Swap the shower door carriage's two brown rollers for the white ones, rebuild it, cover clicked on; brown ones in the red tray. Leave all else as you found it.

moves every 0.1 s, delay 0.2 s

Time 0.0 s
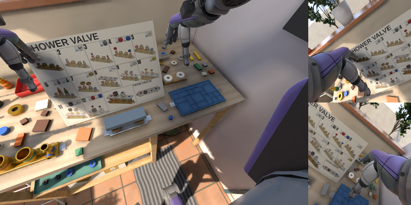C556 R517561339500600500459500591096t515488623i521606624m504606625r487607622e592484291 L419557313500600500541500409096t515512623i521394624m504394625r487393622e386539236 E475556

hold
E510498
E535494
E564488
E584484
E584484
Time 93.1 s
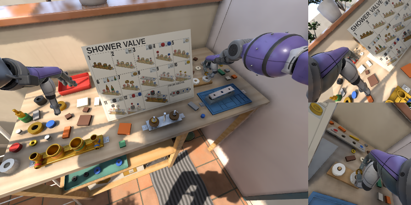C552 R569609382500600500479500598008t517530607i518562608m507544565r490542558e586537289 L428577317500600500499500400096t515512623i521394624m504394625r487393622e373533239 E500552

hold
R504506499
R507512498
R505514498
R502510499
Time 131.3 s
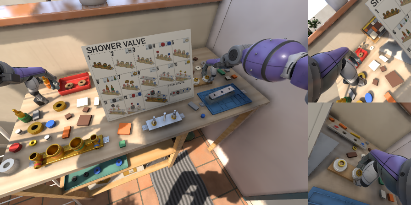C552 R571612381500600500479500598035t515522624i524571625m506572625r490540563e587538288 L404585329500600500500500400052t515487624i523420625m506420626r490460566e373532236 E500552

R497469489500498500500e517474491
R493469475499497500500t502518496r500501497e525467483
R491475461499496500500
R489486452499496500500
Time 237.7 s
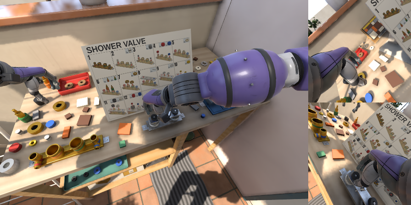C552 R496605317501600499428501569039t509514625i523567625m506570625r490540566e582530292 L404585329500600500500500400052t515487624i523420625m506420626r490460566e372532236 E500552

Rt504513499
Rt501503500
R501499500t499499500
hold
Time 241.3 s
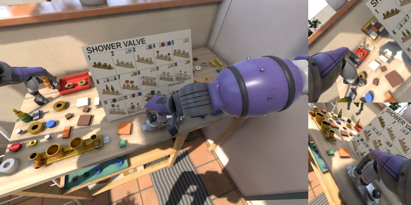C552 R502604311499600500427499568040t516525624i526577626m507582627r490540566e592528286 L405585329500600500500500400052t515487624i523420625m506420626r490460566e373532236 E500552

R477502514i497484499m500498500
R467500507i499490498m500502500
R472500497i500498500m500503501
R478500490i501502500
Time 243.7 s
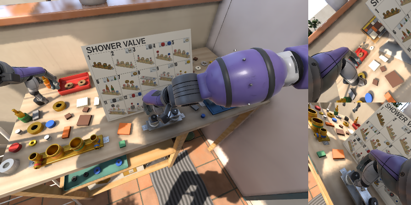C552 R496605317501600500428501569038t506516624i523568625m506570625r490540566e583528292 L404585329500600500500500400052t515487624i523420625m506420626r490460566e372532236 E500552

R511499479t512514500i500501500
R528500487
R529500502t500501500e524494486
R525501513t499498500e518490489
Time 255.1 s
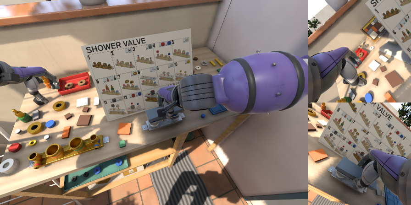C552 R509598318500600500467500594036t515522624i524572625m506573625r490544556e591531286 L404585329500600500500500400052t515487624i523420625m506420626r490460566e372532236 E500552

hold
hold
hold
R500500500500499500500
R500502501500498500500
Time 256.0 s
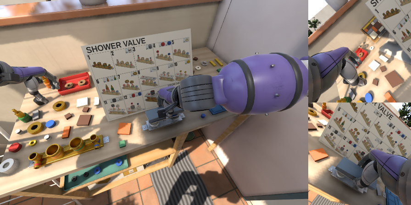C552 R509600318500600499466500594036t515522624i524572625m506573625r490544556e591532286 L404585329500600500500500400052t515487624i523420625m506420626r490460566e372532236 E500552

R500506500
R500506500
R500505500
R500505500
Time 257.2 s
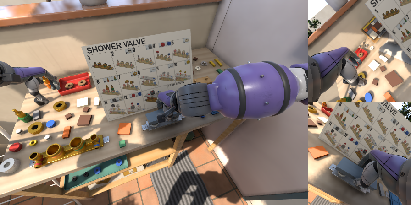C552 R509605319499600500466499594035t515521624i524571625m506571624r490544556e590535287 L404585329500600500500500400052t515487624i523420625m506420626r490460566e372532237 E500552

R500500501500500500500
R500500500499500500500
hold
hold
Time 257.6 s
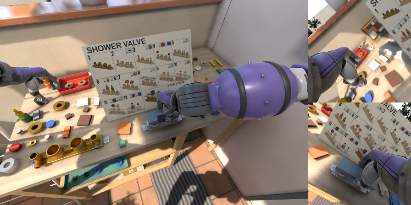C552 R509604318500600500466500594036t515520624i524570625m506571625r490544556e591535286 L404585329500600500500500400052t515487624i523420625m506420626r490460566e373532236 E500552

hold
hold
R500499499
R500496499
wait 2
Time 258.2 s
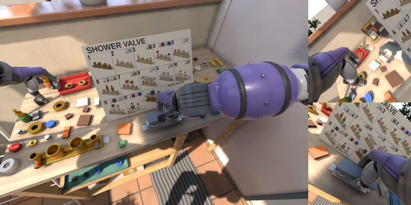C552 R509604318499600500466500594036t515521624i524571625m506571625r490544556e591535286 L404585329500600500500500400052t515487624i523420625m506420626r490460566e373532236 E500552

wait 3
R500498500t502522495i499489498m500490497
R500499500t500501500i500499500m500499500
Rt500499500i500501500m500501500
R500500499500499499500t500499500i500502500m500502500
Rt500499500i500502500m500502500
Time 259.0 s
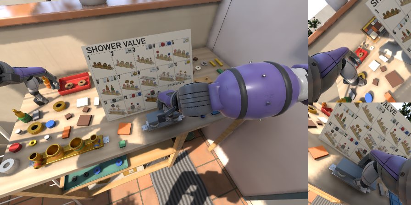C552 R509604318499600500466500594038t515519624i524572626m506572626r490544556e591535286 L404585329500600500500500400052t515487624i523420625m506420626r490460566e372532236 E500552

R500498500499500500500t500498500i500502500m500502500
R500489500t500493500i500508500m500508500r500498504
R501479500t500489500i500512500m500513500r500499505
R501470500t500486500i500516500m500517500r500499505e503481499
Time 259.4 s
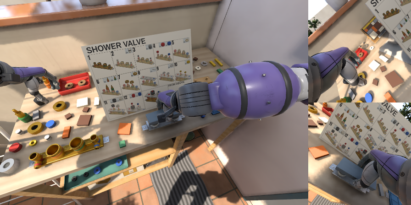C552 R509603318500600499465501594043t515517624i524575626m506575626r490544556e591534286 L404585329500600500500500400052t515487624i523420625m506420626r490460566e373532236 E500552

R502465500t500489500m500511500r500499505e505475498
R507460500t500494500r500499505e510473493
R515458501r500499504e515474487
R528468501r500499503
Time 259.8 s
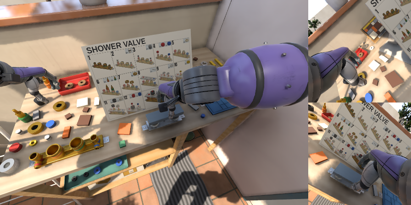C552 R510590318500600499465500594074t515503624i524591626m506592626r490542562e594525285 L404586329500600500500500400052t515487624i523420625m506420626r490460566e373532236 E500552

R539482502500500499500
R535493501
R527498501
R514500501
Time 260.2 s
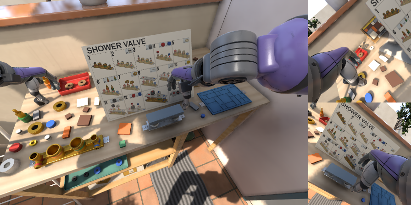C552 R524578318500600500465500594075t515502624i524592626m506592626r490540566e605520273 L404586329500600500500500400052t515487624i523420625m506420626r490460566e372532236 E500552

hold
hold
hold
hold
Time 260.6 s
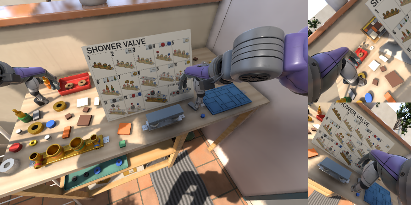C552 R528578319500600500465500594075t515502624i524592626m506592626r490540566e608521270 L404586329500600500500500400052t515487624i523420625m506420626r490460566e373532236 E500552

hold
hold
hold
hold
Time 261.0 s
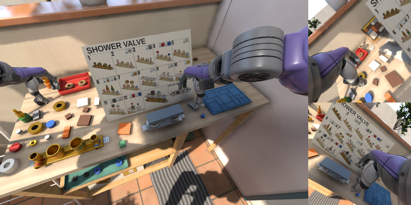C552 R528578319500600500465501594075t515502624i524592626m506592626r490540566e608521270 L404586329500600500500500400052t515487624i523420625m506420626r490460566e373532236 E500552

hold
hold
hold
hold
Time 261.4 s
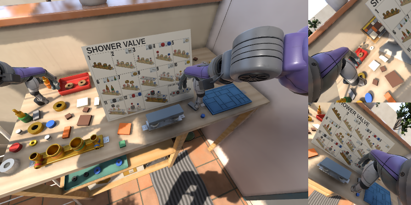C552 R528578319500600500465501594075t515502624i524592626m506592626r490540566e608521270 L404586329500600500500500400052t515487624i523420625m506420626r490460566e373532236 E500552

done
